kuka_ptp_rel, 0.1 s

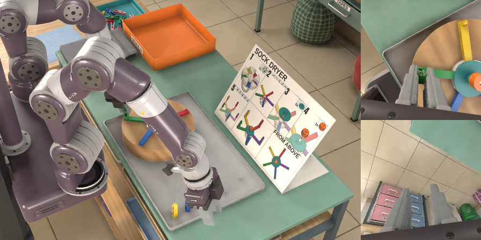R joints 46 -10 42 111 0 21 6, 294 -435 1151, 20 -21 -96, 78 63 3, 33. L joints -15 -7 83 92 -78 16 -38, 335 177 979, 22 22 -95, 77 -64 3, 14. Torso joints 861. Base. Camera -159 -1072 2247, 35 62 -71, 87 -49 1

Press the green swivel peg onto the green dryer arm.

R: PTP_REL {A1 0.10, A2 -0.06, A3 0.00, A4 0.06, A5 0.14, A6 -0.02, A7 -0.22}
L: PTP_REL {A1 0.15, A2 -0.36, A3 -1.38, A4 1.55, A5 0.46, A6 0.01, A7 -0.63}
L: GRIP(0.3)
